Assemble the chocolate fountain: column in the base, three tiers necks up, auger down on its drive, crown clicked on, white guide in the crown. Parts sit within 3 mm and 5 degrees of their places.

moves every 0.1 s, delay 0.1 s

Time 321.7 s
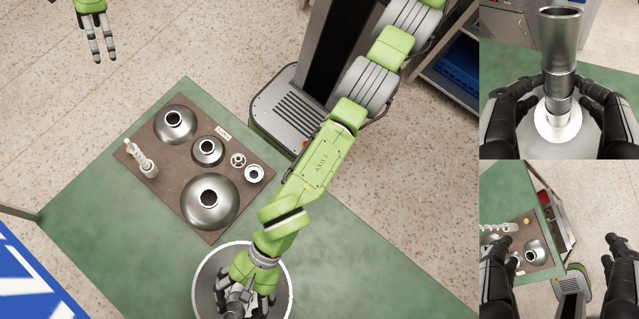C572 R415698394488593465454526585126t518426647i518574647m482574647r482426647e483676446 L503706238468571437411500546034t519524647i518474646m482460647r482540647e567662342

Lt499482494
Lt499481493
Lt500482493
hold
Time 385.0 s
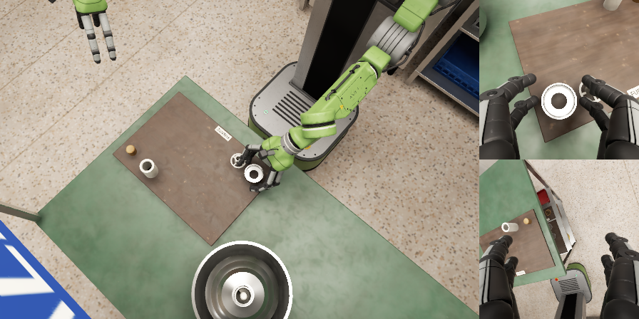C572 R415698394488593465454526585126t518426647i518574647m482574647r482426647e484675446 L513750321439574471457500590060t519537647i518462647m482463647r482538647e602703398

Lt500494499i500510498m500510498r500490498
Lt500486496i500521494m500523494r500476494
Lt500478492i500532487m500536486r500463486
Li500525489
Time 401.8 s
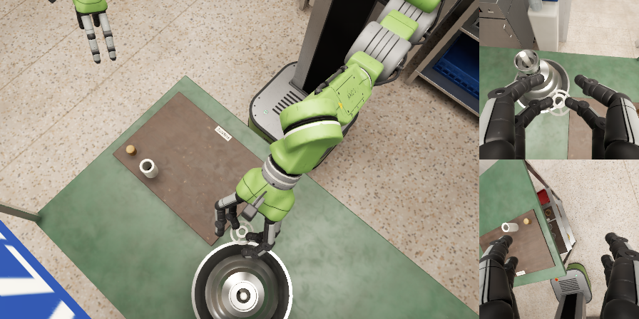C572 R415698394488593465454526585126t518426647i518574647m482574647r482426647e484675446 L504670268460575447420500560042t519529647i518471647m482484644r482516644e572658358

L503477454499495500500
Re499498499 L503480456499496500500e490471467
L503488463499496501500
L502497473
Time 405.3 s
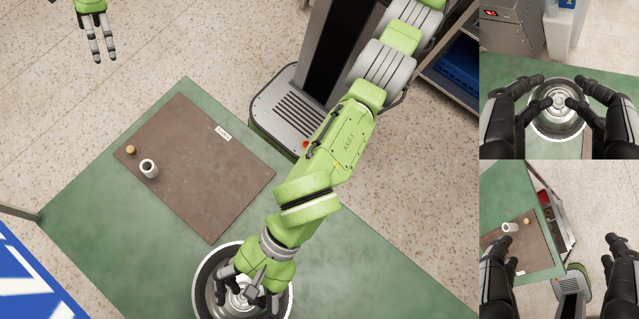C572 R415698394488593465454526585126t518426647i518574647m482574647r482426647e484675446 L505674242465574443415501553042t519529647i518471647m482484644r482516644e568648341

L502503501
hold
hold
Lm500493499r500507499
Lm500494498r500506498
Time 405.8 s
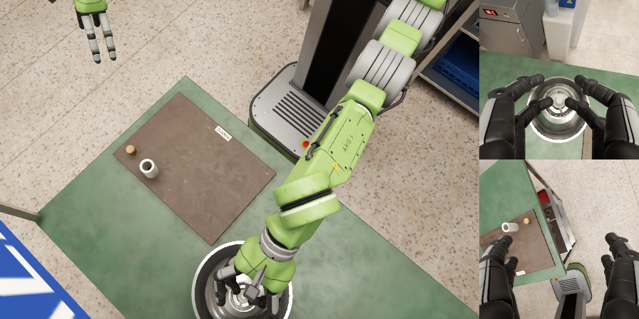C572 R415698394488593465454526585126t518426647i518574647m482574647r482426647e484675446 L505675242465574443415501553042t519529647i518471647m482484644r482516643e568648341

Lm500494498r500506498
Lm500493501r500507501
Lm500497503r500502503
Lm500501502r500498502
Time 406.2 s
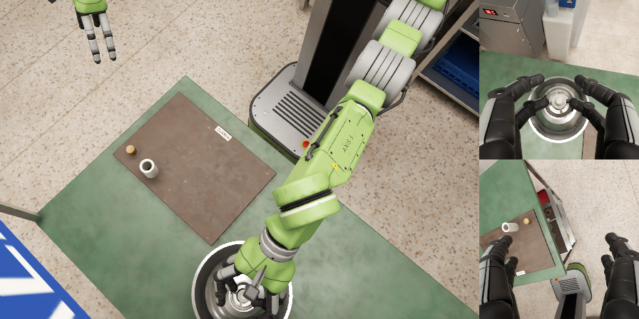C572 R415698394488593465454526585126t518426647i518574647m482574647r482426647e484675446 L505675242465574443415501553042t519529647i518471647m482476643r482524642e568649341

Lm500502502r500497502
L501500502m500501502r500499502
Lm500500502
hold
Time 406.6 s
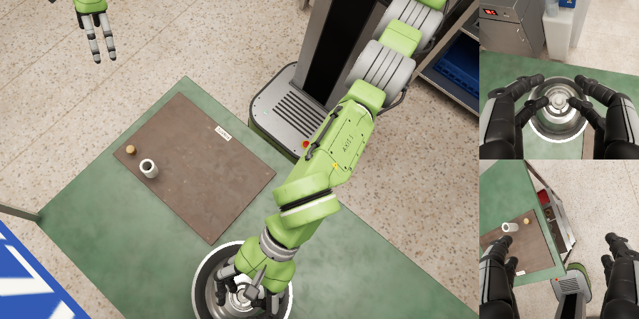C572 R415698394488593465454526585126t518426647i518574647m482574647r482426647e484675446 L505675242465574443415501553042t519529647i518471647m482477646r482523645e568649341

Lr500500501
L502499501
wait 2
L503491504t500504500i500496500m500491500r500510500
L504482507t500509500i500491500m500485500r500515500
L507477511t500514500i500486500m500481500r500519500
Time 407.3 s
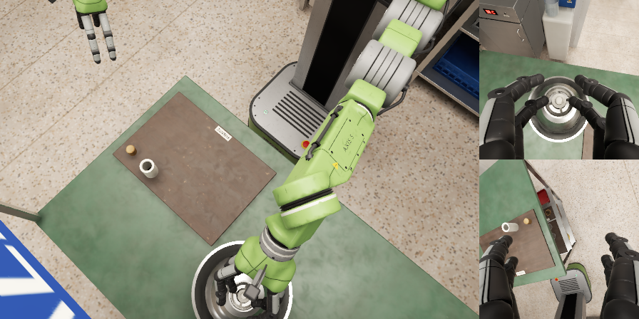C572 R415698394488593465454526585126t518426647i518574647m482574647r482426647e484675446 L505674242465574443415501553043t519530647i518471647m482475646r482525647e568648341

L510478516t500516500i500483500m500481500r500519500
L514482521499500501500t500517500i500482500m500481500r500519500
L516487526497500502500t500517500i500481500m500481500r500518500
L519493531496499503500t500517500i500482500m500482500r500518500
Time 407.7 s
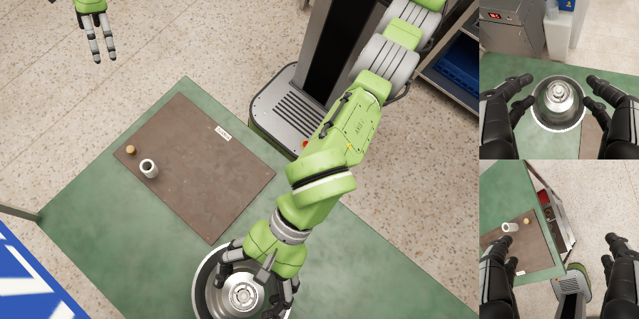C572 R415698394488593465454526585126t518426647i518574647m482574647r482426647e484675446 L509665248464573442415501553080t519549647i518452647m482452647r482548647e570649345

L522497535496499504500t500517499i500482499m500482499r500518499
L523499536496500503500t500513500i500486499m500486499r500515499
L521498534496500503500
L516499526497500502500t500504500
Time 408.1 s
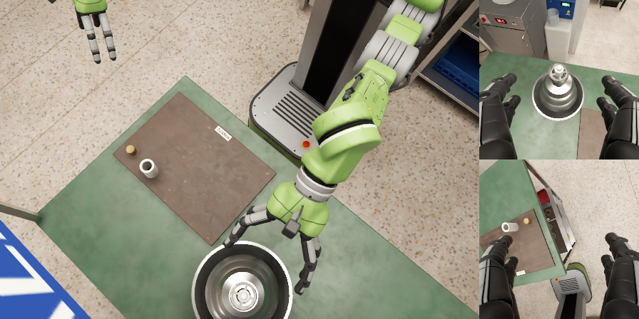C572 R415698394489593465454526585126t518426647i518574647m482574647r482426647e484675446 L517663262461567437415500553125t519570647i518430647m482430646r482571647e578662357

L511500517
L506500508500500500500
Re497504498 Le500505499
hold
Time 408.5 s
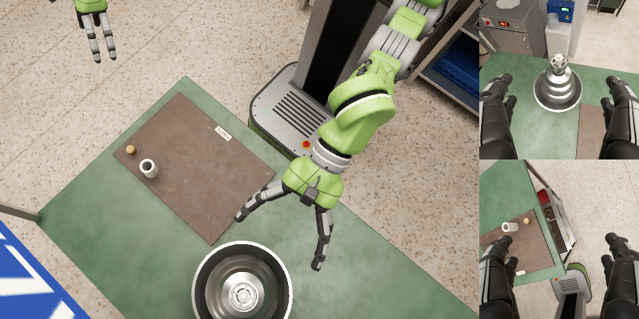C572 R415698394488593465454526585126t518426647i518574647m482574647r482426647e484675446 L522662270460564435415500553126t519575647i518426646m482426646r482575646e582667363

hold
hold
hold
hold
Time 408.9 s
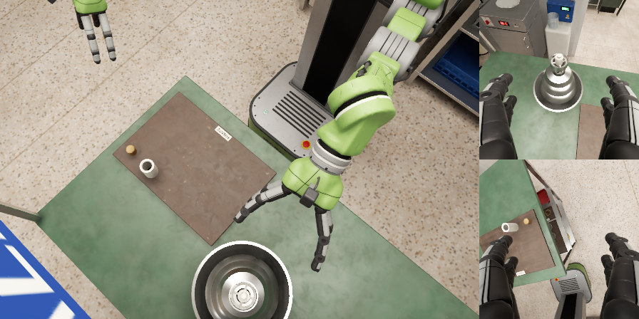C572 R415698393488593465454526585126t518426647i518574647m482574647r482426647e484676446 L522663270460564435415500553126t519575647i518426646m482426646r482575646e582668363

hold
hold
hold
hold
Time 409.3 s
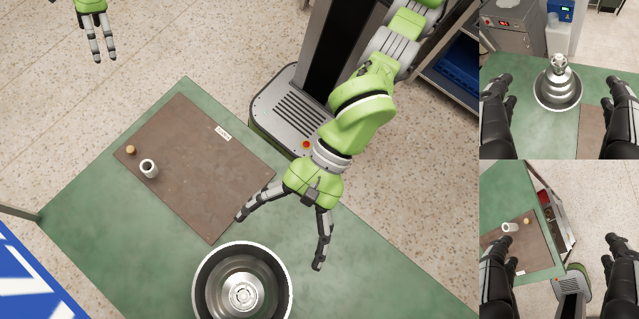C572 R415698394488593465454526585126t518426647i518574647m482574647r482426647e484676446 L522663270460565435415500553126t519575647i518426646m482426646r482575646e582668363

hold
hold
hold
hold
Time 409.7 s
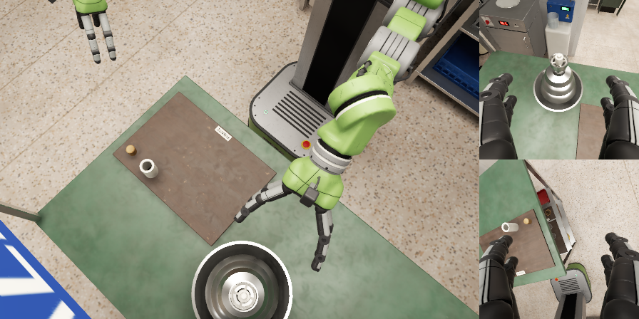C572 R415698394488593465454526585126t518426647i518574647m482574647r482426647e484676446 L522663270460565435415500553126t519575647i518426646m482426646r482575646e582668363

hold
hold
hold
hold
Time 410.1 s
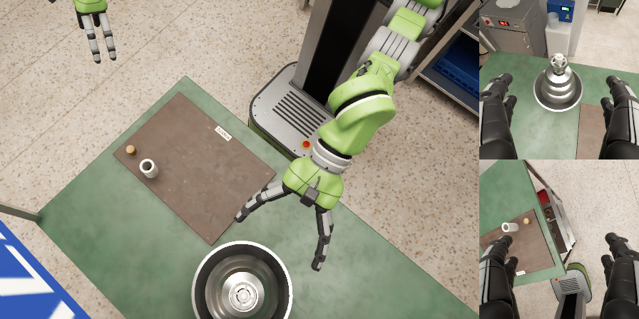C572 R415698394488593465454526585126t518426647i518574647m482574647r482426647e484676446 L522663270460564435415500553126t519575647i518426646m482426646r482575646e582668363

done
